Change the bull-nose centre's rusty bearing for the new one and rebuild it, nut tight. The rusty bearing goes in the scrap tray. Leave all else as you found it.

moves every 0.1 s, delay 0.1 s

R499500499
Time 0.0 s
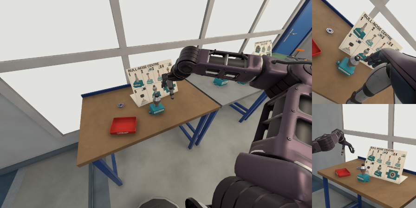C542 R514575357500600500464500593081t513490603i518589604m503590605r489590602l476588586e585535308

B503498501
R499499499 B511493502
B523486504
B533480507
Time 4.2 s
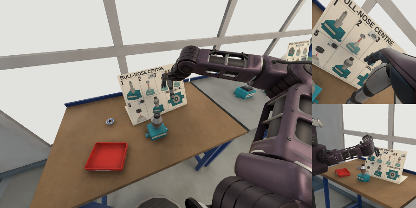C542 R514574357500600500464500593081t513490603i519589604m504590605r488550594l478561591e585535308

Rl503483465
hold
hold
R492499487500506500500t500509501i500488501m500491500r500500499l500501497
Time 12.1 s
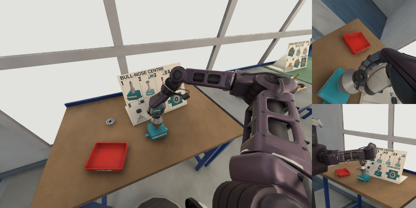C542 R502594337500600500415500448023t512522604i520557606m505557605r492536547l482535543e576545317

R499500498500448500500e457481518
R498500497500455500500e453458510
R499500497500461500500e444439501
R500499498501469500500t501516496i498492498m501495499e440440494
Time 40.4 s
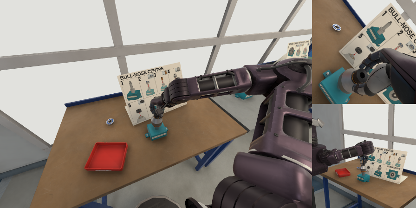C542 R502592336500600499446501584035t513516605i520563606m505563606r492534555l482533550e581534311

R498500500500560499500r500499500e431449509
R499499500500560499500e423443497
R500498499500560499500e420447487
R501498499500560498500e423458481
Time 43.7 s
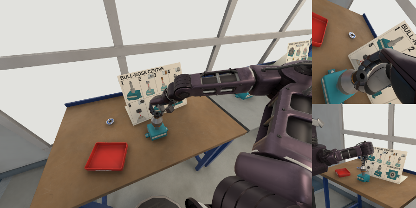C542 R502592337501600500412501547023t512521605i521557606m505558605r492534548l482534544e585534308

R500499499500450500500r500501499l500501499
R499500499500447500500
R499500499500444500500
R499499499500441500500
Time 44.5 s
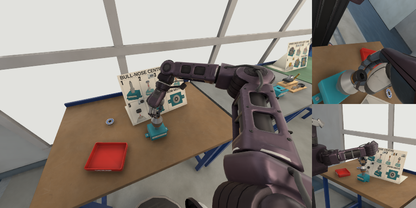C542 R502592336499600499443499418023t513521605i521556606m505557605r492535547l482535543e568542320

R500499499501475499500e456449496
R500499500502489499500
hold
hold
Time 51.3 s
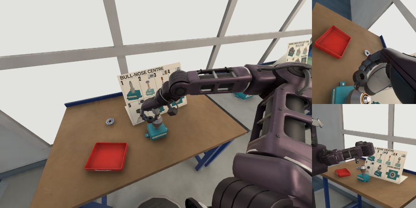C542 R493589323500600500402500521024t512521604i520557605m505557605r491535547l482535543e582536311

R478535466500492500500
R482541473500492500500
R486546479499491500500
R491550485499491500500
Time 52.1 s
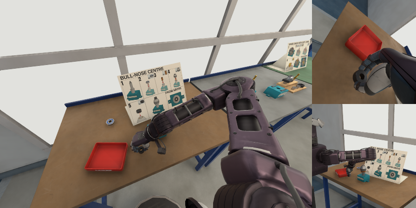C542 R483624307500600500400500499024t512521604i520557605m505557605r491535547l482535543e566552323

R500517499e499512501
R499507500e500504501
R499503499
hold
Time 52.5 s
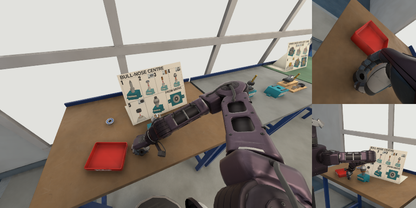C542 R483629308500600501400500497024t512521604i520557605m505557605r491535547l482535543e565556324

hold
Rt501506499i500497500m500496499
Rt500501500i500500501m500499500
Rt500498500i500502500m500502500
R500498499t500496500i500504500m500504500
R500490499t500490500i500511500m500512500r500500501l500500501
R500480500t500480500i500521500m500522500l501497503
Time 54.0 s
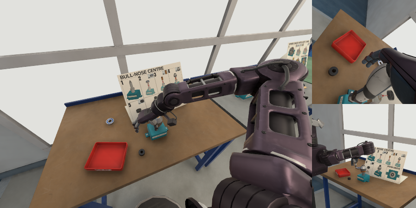C542 R492596321500600501400500498069t512499604i520580605m506580605r491534554l482533550e577536315

R522470534
R519477529e508499494
R513493522
R508511514
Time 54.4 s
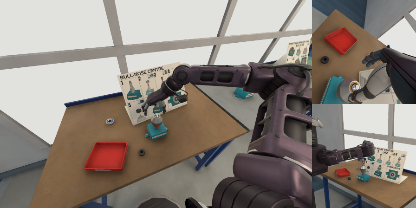C542 R500586334500600500400500497069t512499604i520580605m506580605r491534555l482533550e583537310

R503529506
R501538502500500500500
R500536499
R499528499e499508503
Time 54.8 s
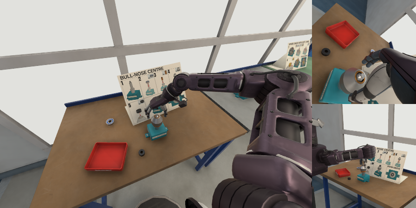C542 R502599337500600500400500497069t512499604i520580605m506580605r491534555l482533550e583543312

R499515499
hold
hold
hold
hold
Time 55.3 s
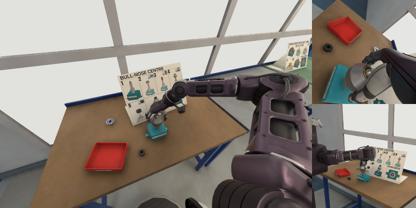C542 R502603337500600500400500497069t512499604i520580605m506580605r491534555l482533550e583543313

Rt500505500i500495500m500495500
hold
Rt500505500i500495500m500495500
Rt500505500i500495500m500495500
Rt500505500i500495500m500495500
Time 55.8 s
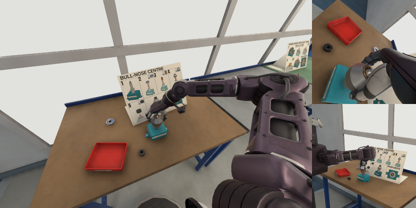C542 R502603337500600500400500497057t512504604i520574605m505574605r491534555l482533550e583543312

Rt500505500i500495500m500495500
Rt500501500i500499500m500499500
Rt501512500i499494500m500495499r500500499l500500499
Rt502524497i499489499m500489498r500500497l500500498
Rt502532494i499485499m499485497
R499498499l501500498
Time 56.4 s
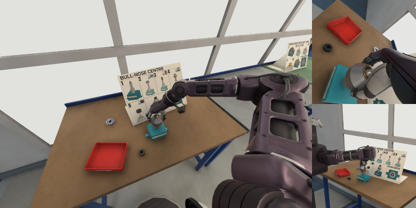C542 R502603337500600500400500497051t512508605i520571605m505571605r491534553l482533549e583543312

R499490499t503531493i498483498m500484496r500500498l501501498
R499479499500501500500t503531493r500500498
R499463499500502500500r500500498l500500498
R500452498500502500500
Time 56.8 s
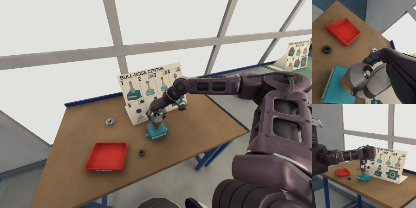C542 R502596337500600500400500499050t513508605i520571605m505571605r492534551l482533547e584541311

R503454500500503500500t502531493r500500498l500500498e504485492
R509465504e507489491
R520483511500502500500e512501490
R532498517500503500500r500501498l500501498e516511489
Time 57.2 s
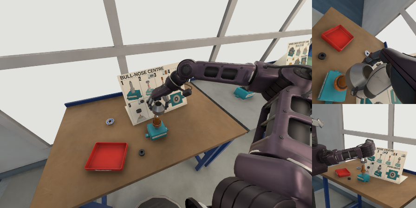C542 R505582338500600500400500501050t513508605i520571605m505571605r492534549l482533545e585537309

R541510522500503500500e518514487
R544516523500503500500
R541524522500504499500
R535533519501504499500
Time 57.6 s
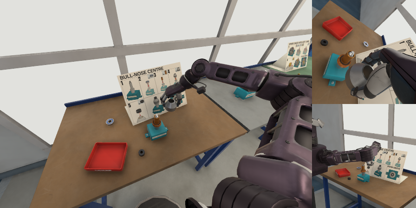C542 R521588347499600499400499506050t513508605i520571605m505571605r492535547l482534543e592542304

R526542514501504499500r500501499l500501500
R518549509501503500500
R510553504500503500500e499513503
R504553502500504500500e496512506
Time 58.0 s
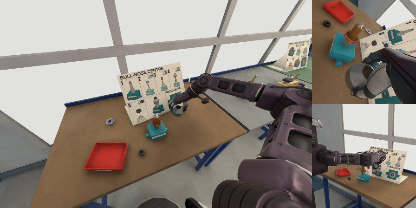C542 R531606353499600500401499511050t513508605i520571605m505571605r492536547l482535543e595549302

R500546500e495509506
R499538498501502499500
R499526498
R499516498
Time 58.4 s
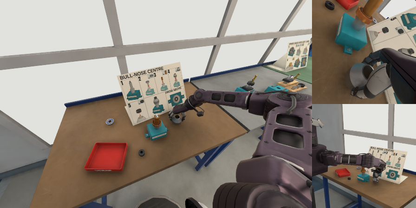C542 R532625353500600500401500515050t513508605i520571605m505571605r492536547l482535543e593554305

R499506499
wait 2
R499500499t501524496i499487499m500488498
Rt500508500i500496500m500496500
Rt500499500i500501500m500501500
R499498499t500497500i500503500m500503500
R500490499t500496500i500505500m500505500e505502496
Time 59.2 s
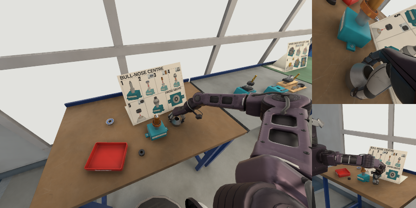C542 R532628354500600500401500515054t513506605i520572605m505572605r492536547l482535543e592555306

R500480499t500494500i500507500m500507500r500500503l501498502
R499466499t500496500i500503500m500503500r500499503l500499502
R498455499t500499500i500499500m500500499r500498506l500498505
R496448497m500498500r500499504l500500503
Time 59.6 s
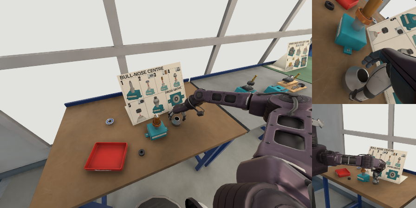C542 R532620354500600500401500515065t513501605i520578606m505578605r492535549l482534544e594554304

R492447494r500500503
R484449491t500501500r500500503l501500501
R475454487r500500502l500500501e497483501
R466462482l500500501
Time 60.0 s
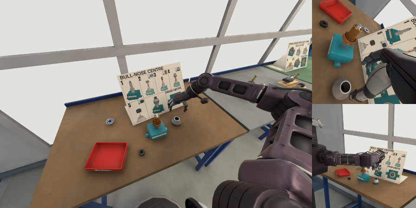C542 R527597351500600501401500515062t513502605i520576606m505576605r492534554l482533548e595548302

R460470478r500500501l500500501
R456478475l500500501
R456484475
R463494479l500499501
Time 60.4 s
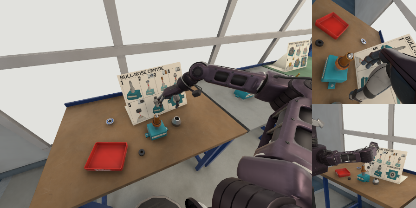C542 R512585342501600500401501515061t513502605i520576606m505576605r492534555l482533549e589541306

R472504484e488491509
R484514490
R492518495500500501500
R498514498
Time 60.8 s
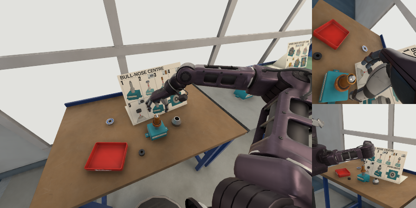C542 R502587337501600500401501515061t513502605i520576606m505576605r492534555l482532550e586539309

R499506499
hold
hold
hold
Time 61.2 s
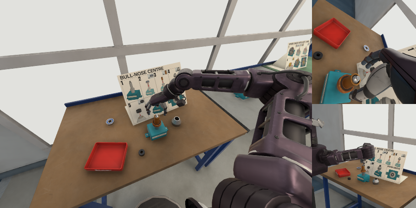C542 R502591337500600500401500515061t513502605i520576606m505576605r492534555l482532550e586540310

R500505499t500510500i500490500m500495500
R500510499
R499513499i500496500m500495500
R499513499t500503500i500498500m500495500
R499513499t500502500m500495500
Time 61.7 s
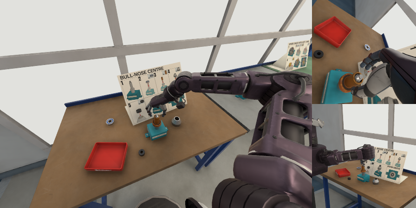C542 R502594337500600500401500515046t513511605i520567606m505571605r492534555l482532550e585542310

R500513499t500505499i499495499m500497499
Rt500500499i500499500m500499500
R499503499t500499500m500499500
R499500499t500498500
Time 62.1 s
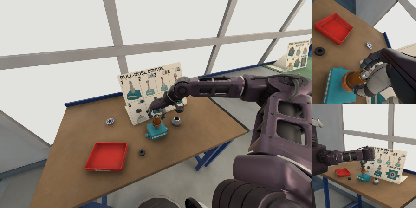C542 R502599337500600500401500515039t513514604i520565605m505567605r492534555l482532550e585543311

hold
hold
Rt500505500i500495500m500495500
hold
Rt500505500i500494500m500495500
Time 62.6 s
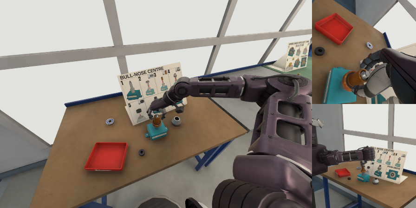C542 R502599337500600500401500515035t513515604i520563606m505563605r492534555l482532550e585544311

Rt500504500i500494500m500495500
Rt500504500i500494500m500495500
Ri500494500m500495500
Rt500504500i500494500m500495500
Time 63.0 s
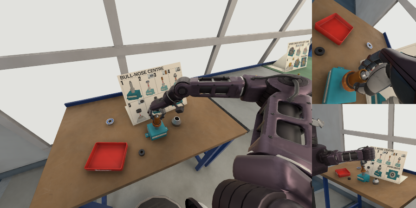C542 R502599337500600500401500515025t513519604i520557606m505558605r492534555l482532550e585544311

Rt500504500i500497499m500495500
Rt500501500i499497499m500499500
Rt500507498i499495498m500497498r500500499l501501499
Rt501513496i498492498m500495497r500500497l501500498
Rt501515496i499491498m500493497
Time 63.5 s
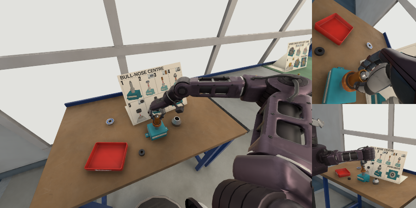C542 R502599337500600500401500515022t513521604i520555605m505555605r492534555l482533549e585544311

R499494499i499490498l501500498
R499485499r500500498l501500498
R499472499500499500500r500500498
R500460499500498500500r500500498l500500498e500485496
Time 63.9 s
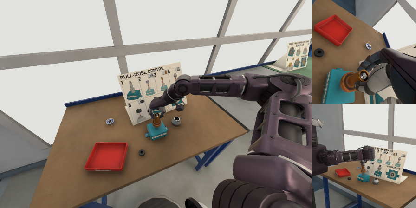C542 R502595337500600500401500515020t513522604i521554606m506555605r492534552l483533547e585543310

R501456499500497500500
R504462498i498492497r500500498l500500498
R512477495500498500500
R524495493500498500500
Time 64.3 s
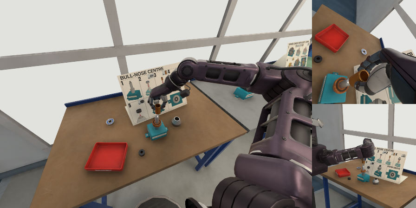C542 R503580336500600500401500512020t512522604i521553606m506555605r492534550l483533545e586538309

R534510490500497499500t502514497r499501498l500501499
R542519487500497499500
R544525486500496500500
R543530487500496500500
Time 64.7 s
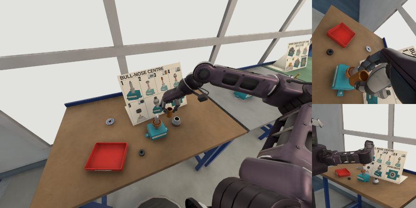C542 R518585332500600500400500508020t512521604i520553605m506555605r491535548l482534544e596544300

R538536489500496499500
R531542490500496499500t503515496r500501499l500501499
R523548492499496499500
R514551495499497499500
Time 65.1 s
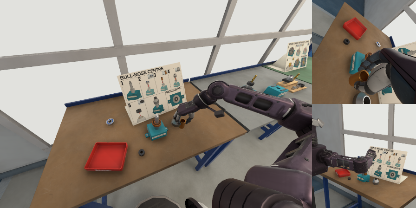C542 R533603328500600500400500501020t513521605i520553605m506555605r491535547l482534543e606556287

R508550498500497499500
R503543499
R500532499500498500500
R499522499
